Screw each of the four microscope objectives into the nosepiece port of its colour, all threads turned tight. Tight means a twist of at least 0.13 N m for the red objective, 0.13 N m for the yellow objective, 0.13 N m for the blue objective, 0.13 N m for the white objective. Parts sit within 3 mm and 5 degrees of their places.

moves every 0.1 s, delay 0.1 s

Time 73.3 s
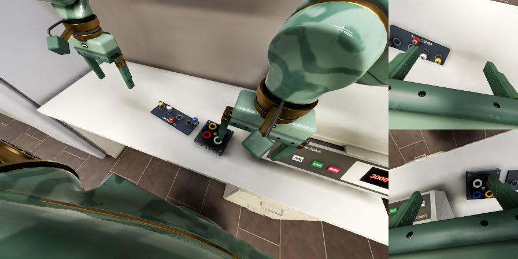C556 R532569285499600500409500540110e602521267 L439567342500600500409500540110e387500293 E524556

hold
B498503500
B494509500
R499499499 B488518500
L497500499 B483526501
B480531501
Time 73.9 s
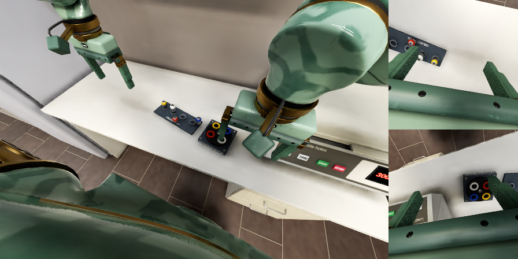C556 R532569285499600500409499540110e603521268 L439567342500600500409500540110e389500293 E524556

B479534501
R500500500 B479534501
B480530501
B484524500
B489517500
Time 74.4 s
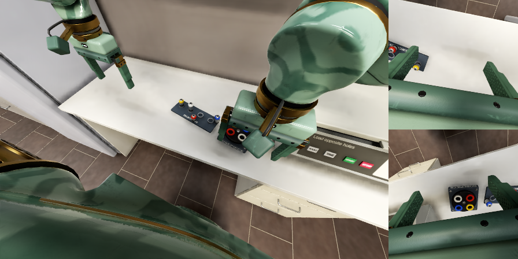C556 R532569285500600500409500540110e604521268 L439567342500600500409500540110e389500293 E524556

L502499500 B495508500
B499505503
B500511507
B499521513
B497530519
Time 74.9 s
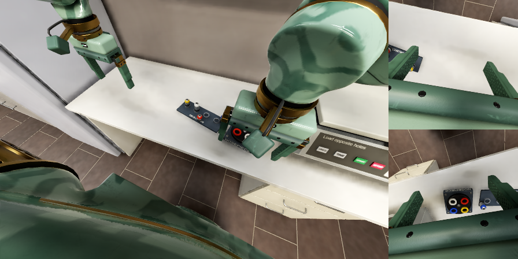C556 R531569285499600500409499540110e602521267 L439567342500600501409499540110e388500293 E524556

B496537524
B496542527
B496547530
B495550532
B495551532
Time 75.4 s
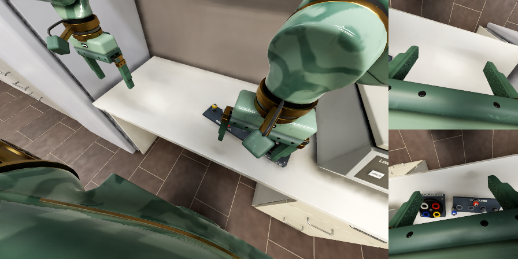C556 R532569285499600500409499540110e605521265 L439567342500600500409500540110e391500293 E524556

B495550531
B496548530
B496544528
B497539525
B497532520
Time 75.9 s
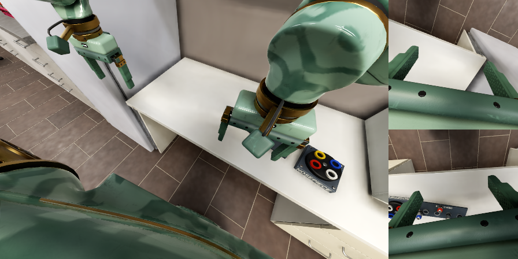C556 R532569285500600500409500540110e605521265 L439567342500600500409500540110e390500293 E524556

B498523515
B499514509
hold
hold
hold
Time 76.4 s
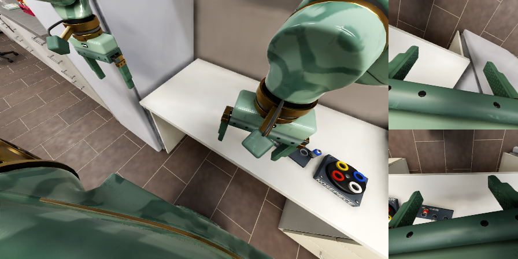C556 R532569285500600500409500540110e602521267 L439567342500600500409500540110e387500293 E524556

hold
hold
hold
hold
E497500
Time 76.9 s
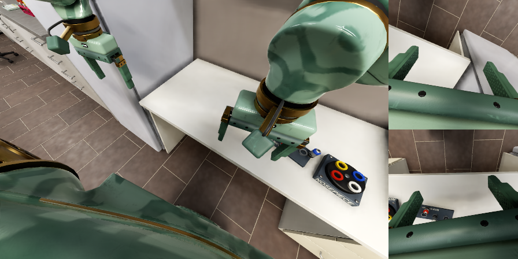C556 R532569285499600500409500540110e602521267 L439567342500600500409500540110e387500293 E524556

E481499
E453496
E419494
E388492
E367490
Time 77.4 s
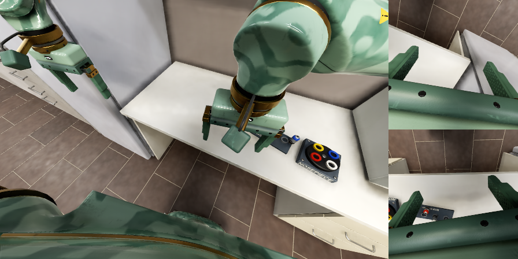C555 R520570290499600500402500520110e593522288 L418567326500600500402500520110e377500267 E512555

E360490
E367490
E387492
E418494
hold
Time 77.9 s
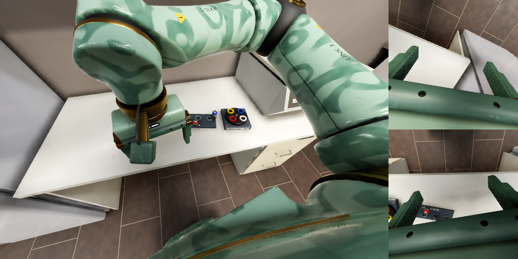C553 R481570288500600499411500453110e538522332 L378568251500600500411500453110e385501180 E472553

hold
hold
hold
hold
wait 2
R502503510500508500460
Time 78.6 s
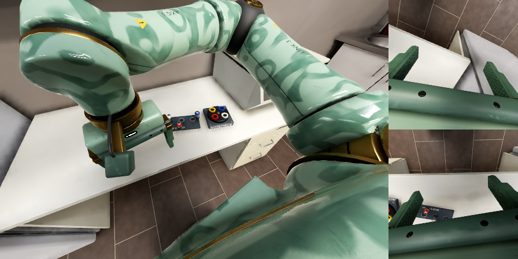C552 R475571285500600499417500444110e527523336 L377568237500600500417500444110e392501167 E466552

R504508521500516500460
R506513532500519500460
R506516540500519500469
R507518545500519500500
R508521548501519500500
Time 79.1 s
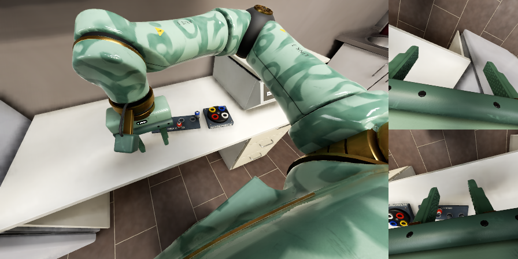C552 R476576298500600499406499467043e536527339 L377568237500600500417500444110e392501167 E466552

R508521547501519500500
R507523548501519500500
R507524547501519500500
R507525546501519500500
R507527545501519500500
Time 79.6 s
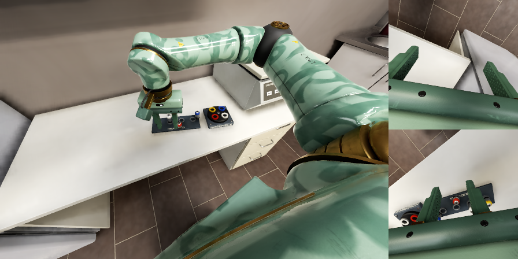C552 R480588323500600499400500502043e550534342 L377568237500600500417500444110e392501167 E466552

R507528543501519500500
R507530541501519500500
R505531538501519500500
R504528530501519500500e502520499
R503522521501518500500
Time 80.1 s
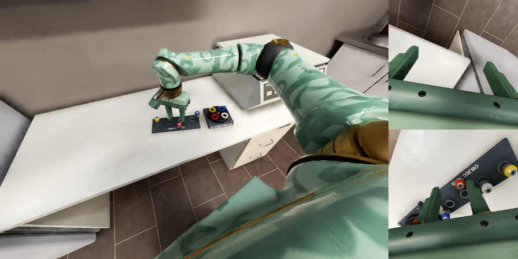C552 R483603346500600499407501537043e555542342 L377568237500600500417500444110e391501167 E466552

R501514511501511501500
R500507504501504501500
hold
hold
hold
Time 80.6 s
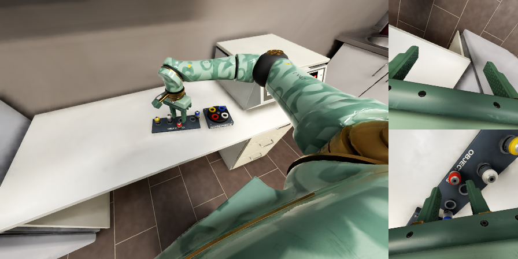C552 R484610352500600500415500552043e556548342 L377568237500600500417500444110e392501167 E466552

hold
hold
R500499499
hold
R500499499
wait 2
R499515500
R498530501
R498532501
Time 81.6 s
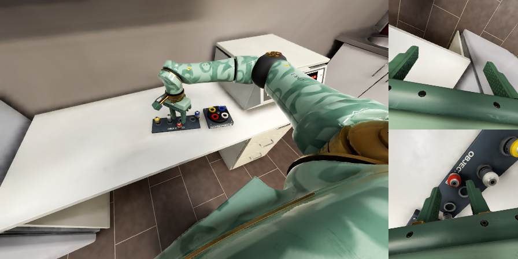C552 R484615352500600500415500552043e555549342 L377568237500600500417500444110e392501167 E466552

R499523500
R501511499
hold
hold
hold
R500499500500500500477
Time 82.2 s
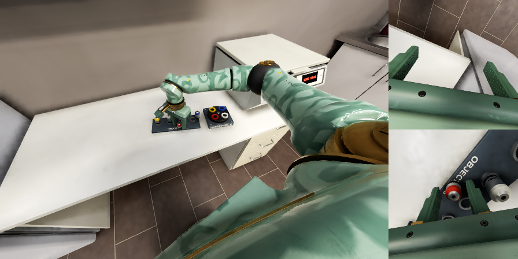C552 R483623352500600500415500552043e554554341 L377568237500600500417500444110e392501167 E466552

hold
hold
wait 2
R500498500500500500495
R500494500500496500500
R501487500500489500500
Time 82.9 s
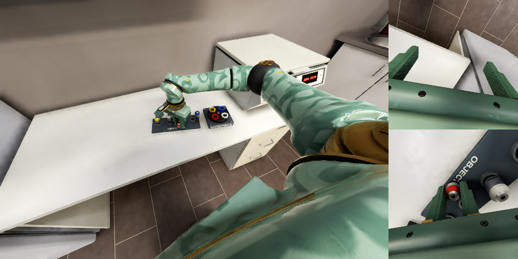C552 R483623352500600500415500552023e554554341 L377568237500600500417500444110e392501167 E466552

R507479500500484500500
R517472502500482500500
R530471505499482500500
R543476508499482499500
R552483509499482499500
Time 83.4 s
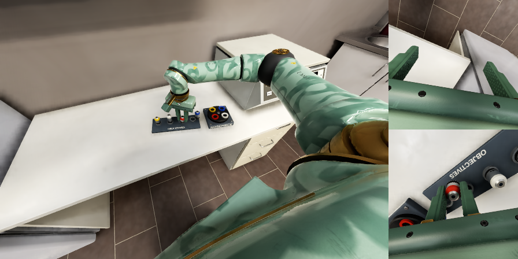C552 R490611353499600500404499527023e562546342 L377568237500600500417500444110e392501167 E466552

R556489510499482499500
R555494510499482500500
R550497509500483500500
R543502507500483499500
R532507506500482499500
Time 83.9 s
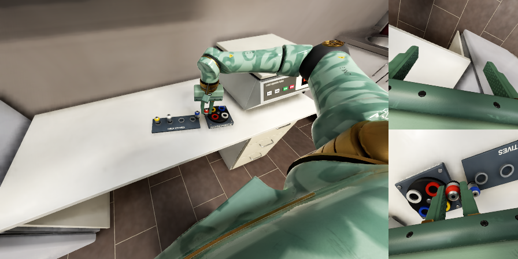C552 R517606359499600500400499494023e586540335 L377568237500600500417500444110e391501167 E466552

R519509503500486499500
R508507501
R502504500500498500500
hold
hold
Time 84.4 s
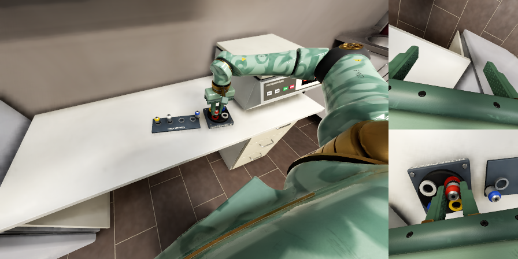C552 R527610360500600500403500474023e592541332 L377568237500600500417500444110e392501167 E466552

hold
R500502504
R501506508
R501507506
R500505502
R500504500
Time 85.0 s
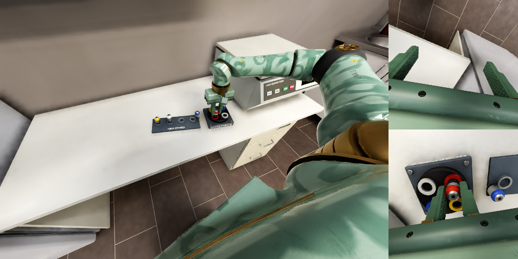C552 R527612362500600500403500474023e591542333 L377568237500600500417500444110e392501167 E466552

R501505500
R501505500
R500504500
R500502499
hold
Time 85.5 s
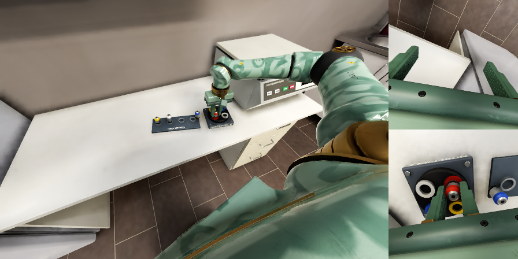C552 R527615363500600500403500474023e591542333 L377568237500600500417500444110e392501167 E466552

hold
R500501499500514500500
R500501499500529500500
R500501499500542500500
R500501499501550500500
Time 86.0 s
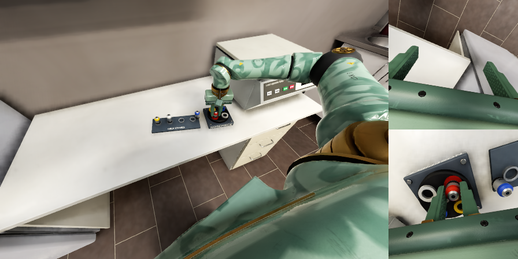C552 R527615363500600500400500502023e591543333 L377568237500600500417500444110e392501167 E466552

R500501499501554500500
R500501499500555500500
R500501499500555500500
R500501499501555500500
R500501499501555500500
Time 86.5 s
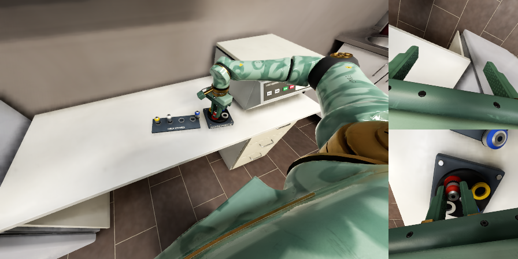C552 R527615363500600500447500584023e591546332 L377568237500600500417500444110e392501167 E466552

R500501499501556500500
R500501499500556500500
R500501499500556500500
R500501499501555500500
R500501499501556500500
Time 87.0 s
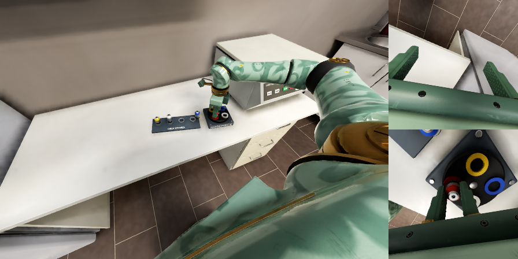C552 R527615363500600500544500590023e592548332 L377568237500600500417500444110e392501167 E466552

R500501499501556500500
R500501499501556500500
R500501499501555500500e501502499
R500501499501555500500
R500501499501556500500
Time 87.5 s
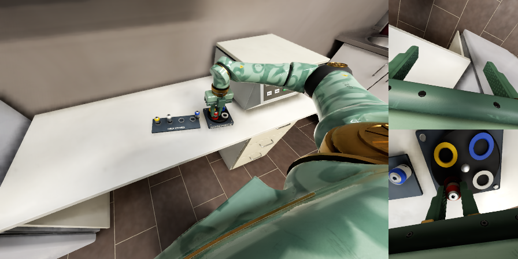C552 R527615363499600500600501510023e592551331 L377568237500600500417500444110e392501167 E466552

R500501499500555500500
R500501499500555500500
R500501499500555500500
R500501499500556500500
R500501499500556500500
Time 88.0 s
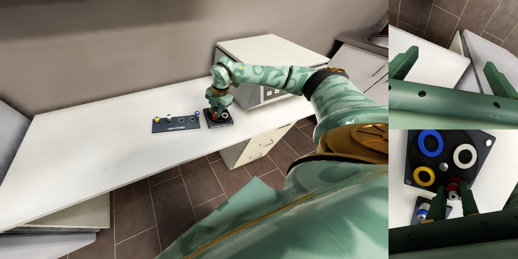C552 R527615363499600500561500421023e592554331 L377568237500600500417500444110e392501167 E466552

R500501499501555500500
R499501499501555500500
R499501499500556500500
R499501499500552500500
R499501499500533500500
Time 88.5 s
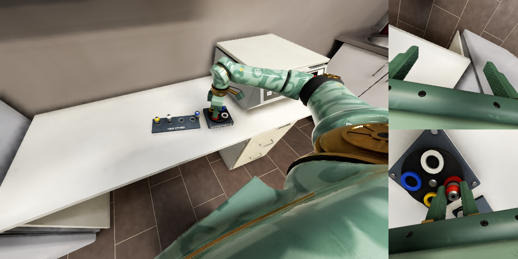C552 R527615363500600500466500406023e592558330 L377568237500600500417500444110e391501167 E466552

R500501499500513500500
hold
hold
R500499500
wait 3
R500500499500492500510
R499501499500482500508
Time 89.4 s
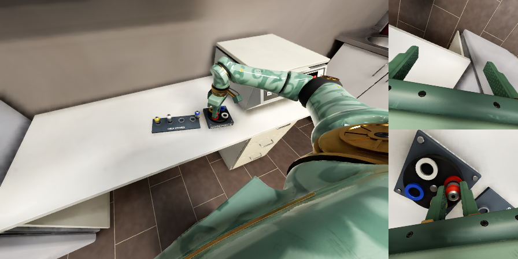C552 R527615363500600500448500415023e592559329 L377568237500600500417500444110e392501167 E466552

R499501499500466500500
R500500499500452500500
R501499500500445500500
R501499500500443500500
R500500500499443500500
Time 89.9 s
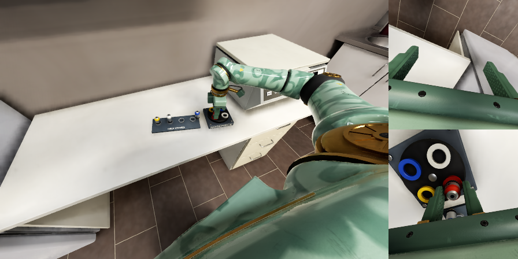C552 R527615363500600500513500401031e592557330 L377568237500600500417500444110e392501167 E466552

R500500500499443500500
R500500500500444500500
R501499500500443500500
R501499499500443500500
R500499499500444500500
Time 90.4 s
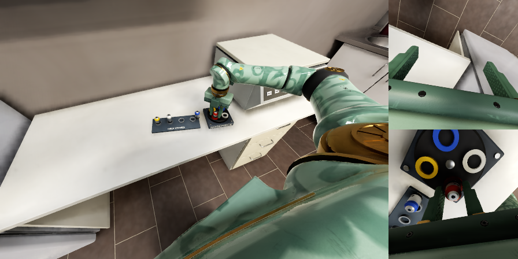C552 R527615363500600500592500462031e592553331 L377568237500600500417500444110e392501167 E466552

R500500500500444500500
R500500500499444500500
R500499500499444500500
R500499499500443500500
R501500499500444500500
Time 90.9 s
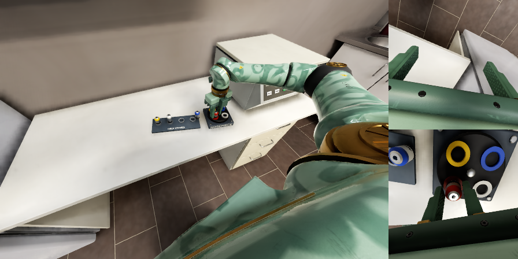C552 R527615363500600500579500561031e592551331 L377568237500600500417500444110e392501167 E466552

R501499500500443500500
R500499500499444500500
R500500500499444500500
R500500500499443500500e498493502
R501499500500444500500
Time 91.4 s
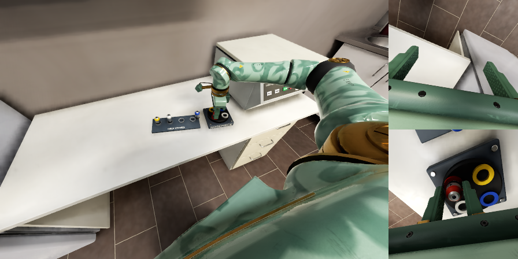C552 R527615363500600500487500599031e592548332 L377568237500600500417500444110e392501167 E466552

R500499500500444500500
R500500499499443500500
R500500499499443500500
R500499500500448500500
R501499500500467500500
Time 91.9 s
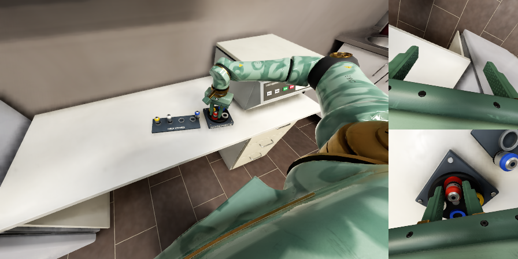C552 R527615363500600500407500538031e591545332 L377568237500600500417500444110e392501167 E466552

hold
hold
hold
R500500500500508500490
R500500500500518500500
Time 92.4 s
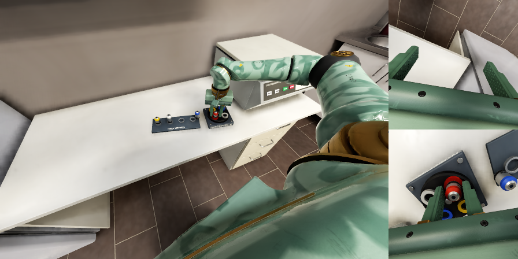C552 R527615363500600500400500510031e591545332 L377568237500600500417500444110e392501167 E466552

R500500500500534500500
R500500500501548500500
R500500500501555500497
R500500500501557500500
R500500499501556500500e500501500
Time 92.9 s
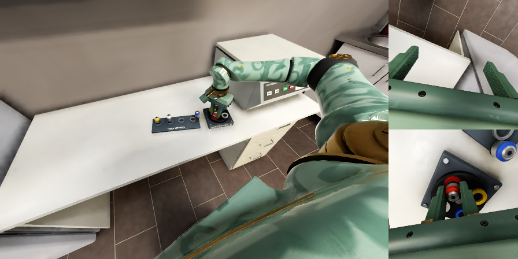C552 R527615363500600500429500570023e591547332 L377568237500600500417500444110e392501167 E466552

R500500499501557500500
R500500499500557500500
R500500499501556500500
R501500499501556500500
R500499499501557500500
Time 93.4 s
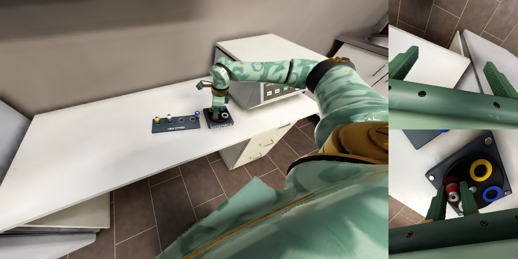C552 R527615363500600500525500597023e592548332 L377568237500600500417500444110e392501167 E466552

R500499499501557500500
R500499499501556500500
R500499499501556500500
R500499498501557500500
R500499498501557500500
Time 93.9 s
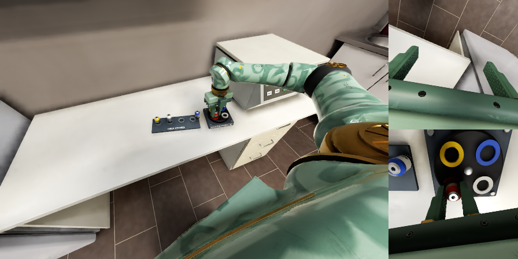C552 R527615363500600500596500527023e592551331 L377568237500600500417500444110e392501167 E466552

R500500498501556500500
R500499498501556500500
R499499498500557500500
R499499498500556500500e499503500
R499500498500556500500
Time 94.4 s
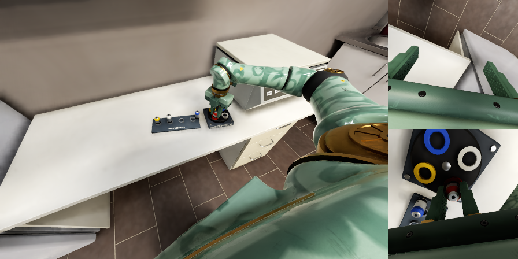C552 R527615363500600500571500430023e592555330 L377568237500600500417500444110e392501167 E466552

R499499499500556500500
R499499499500556500500
R499499499501557500500
R499500499501552500500
R499500499501534500500
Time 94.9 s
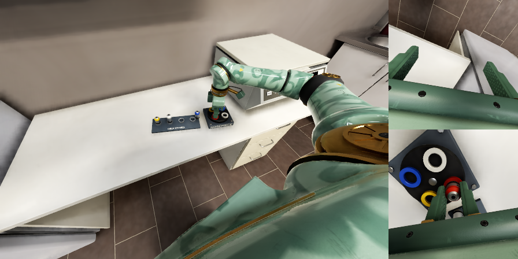C552 R527615363500600500475500403023e592558330 L377568237500600500417500444110e392501167 E466552

hold
R499499499500502501500
hold
hold
R499499499500491500508
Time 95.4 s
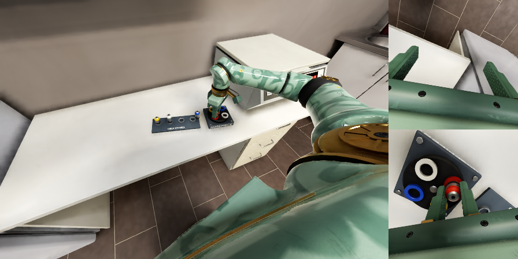C552 R527615363500600500447500415023e592559329 L377568237500600500417500444110e392501167 E466552

R499499499500481500500
R500499500500465500500
R500500500500451500500
R500500500499445500500
R500499500499444500500
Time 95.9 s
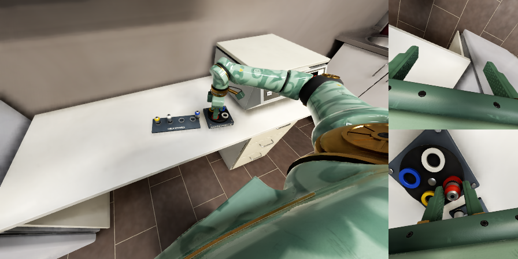C552 R527615363500600500492500400031e592557330 L377568237500600500417500444110e392501167 E466552

R501499500500444501500
R501500500500444501500
R501500499500443500500
R500499500500443500500
R500499499499443500500
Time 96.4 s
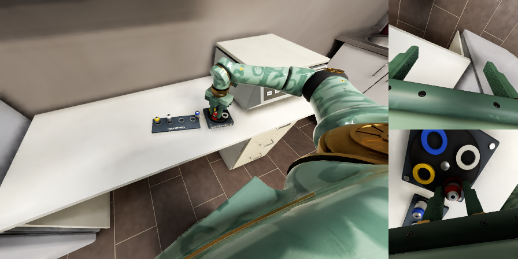C552 R527615363500600500582500443031e592554331 L377568237500600500417500444110e392501167 E466552

R500499500499444500500
R500499500500444500500
R500500500500444500500
R500500500500443500500
R500499500500444500500e500491501
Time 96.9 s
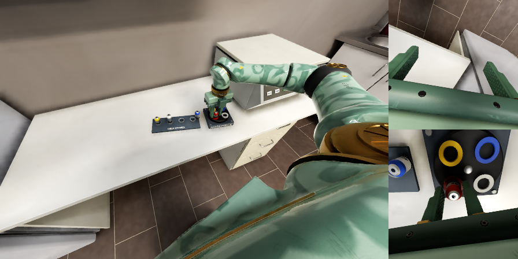C552 R527615363500600500590500543031e592551331 L377568237500600500417500444110e392501167 E466552

R501499499499444500500
R501499500499443500500
R500500499499443500500
R500500500500444500500
R500500499500444500500
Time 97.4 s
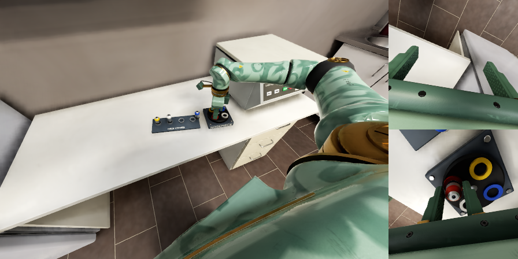C552 R527616363500600500508500600031e591548332 L377569237500600500417500444110e391502167 E466552

R500499500500443500500
R500499500499443500500
R501499500499443500500
R501500499499444500500
R500499499500448500500
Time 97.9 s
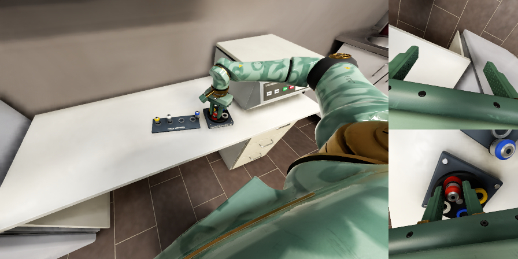C552 R527616363500600500418500557031e591546332 L377568237500600500417500444110e391502167 E466552

R500499500500466500500
hold
hold
R500500499500500500500
R500500499500501500489
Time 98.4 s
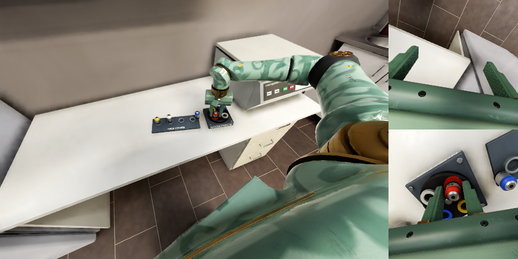C552 R527615363500600500400500510031e591545333 L377568237500600500417500444110e391502167 E466552

R500500500500508500500
R500499500500518500500
R500499500500534500500
R500499500500548500500
R500499500501555500500
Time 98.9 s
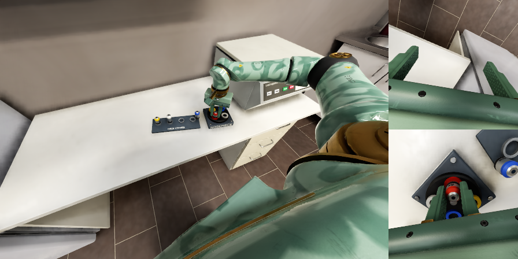C552 R527616363500600500411500545023e591546332 L377568237500600500417500444110e391501167 E466552

R501499500501556500500
R501499500501557500500e500502500
R501499500501557500500
R501499499501556500500
R501499499500557500500
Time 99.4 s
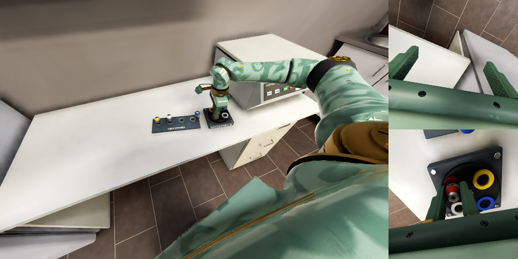C552 R527615363500600500494500600023e592547332 L377568237500600500417500444110e392501167 E466552

R501499499500556500500
R501499499501557500500
R501499499501557500500
R501499498501556500500
R501499498501556500500
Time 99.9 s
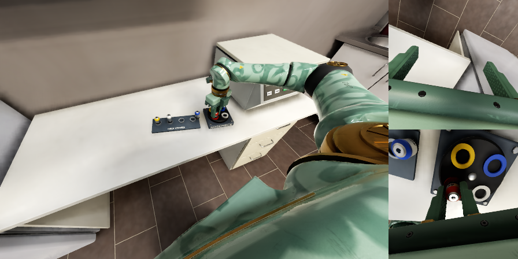C552 R527615363499600500584500555023e592550331 L377568237500600500417500444110e392501167 E466552

R500499498500556500500
R500499498500556500500e499502500
R500500498500556500500
R500500498500556500500
R500499498500556500500
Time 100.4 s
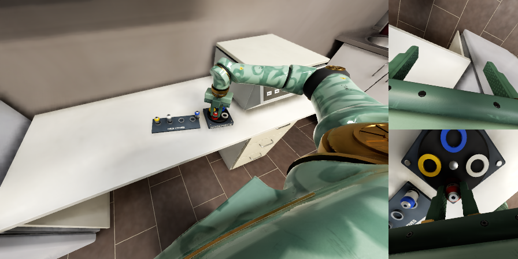C552 R527616363500600500589501455023e592553331 L377568237500600500417500444110e391501167 E466552

R499499498500556500500
R499500498500557500500
R499500498500556500500
R499499498500556500500
R499499499501556500500
